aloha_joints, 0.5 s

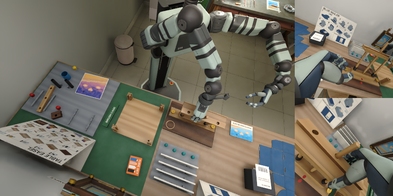R joints 147 -12 19 99 26 -31 48, 525 -107 245, -16 17 -97, 72 -65 -23, 59, tips 12 -3 105, 17 68 105, 3 68 105, -11 68 103. L joints 102 56 63 77 15 -52 -19, 555 205 250, -39 -85 -36, -92 30 26, 20, tips 12 -23 105, 18 -55 105, 3 -55 105, -10 -56 102. Torso joints 763. Base. Camera 640 -471 962, -38 18 -91, 36 93 3
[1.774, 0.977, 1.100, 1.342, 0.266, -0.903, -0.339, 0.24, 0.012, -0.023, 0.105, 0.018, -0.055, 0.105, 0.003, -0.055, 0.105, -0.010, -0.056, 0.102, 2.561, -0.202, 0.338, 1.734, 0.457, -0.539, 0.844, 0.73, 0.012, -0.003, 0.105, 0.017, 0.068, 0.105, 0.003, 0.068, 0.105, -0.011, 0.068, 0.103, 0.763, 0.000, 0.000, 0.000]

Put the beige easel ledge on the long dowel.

[1.774, 0.977, 1.100, 1.342, 0.266, -0.904, -0.339, 0.24, 0.012, -0.023, 0.105, 0.018, -0.056, 0.105, 0.003, -0.055, 0.105, -0.010, -0.056, 0.102, 2.542, -0.197, 0.338, 1.747, 0.449, -0.509, 0.847, 0.54, 0.013, 0.030, 0.105, 0.017, 0.047, 0.101, 0.004, 0.057, 0.103, -0.010, 0.063, 0.102, 0.763, 0.000, 0.000, 0.000]
